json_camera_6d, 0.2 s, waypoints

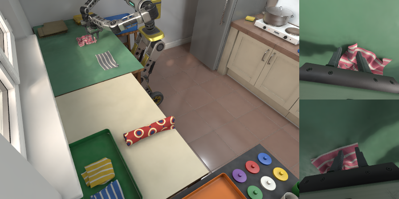R -590 -661 1875, 0 70 72, 88 -33 33, 34. L -508 -573 1792, -13 58 80, -72 50 -48, 42. Base. Camera 919, 0 -70 -72
{"right": {"position": [-0.590, -0.661, 1.875], "rotation": [-0.468, -0.635, 0.615, 0.884, -0.332, 0.329], "gripper": 0.034}, "left": {"position": [-0.508, -0.573, 1.792], "rotation": [0.686, 0.637, -0.351, -0.716, 0.504, -0.483], "gripper": 0.042}, "base": [0.000, 0.000, 0.000]}

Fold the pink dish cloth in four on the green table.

{"right": {"position": [-0.590, -0.656, 1.879], "rotation": [-0.468, -0.635, 0.614, 0.884, -0.333, 0.329], "gripper": 0.034}, "left": {"position": [-0.508, -0.569, 1.796], "rotation": [0.705, 0.624, -0.338, -0.696, 0.517, -0.498], "gripper": 0.042}, "base": [0.000, 0.000, 0.000]}
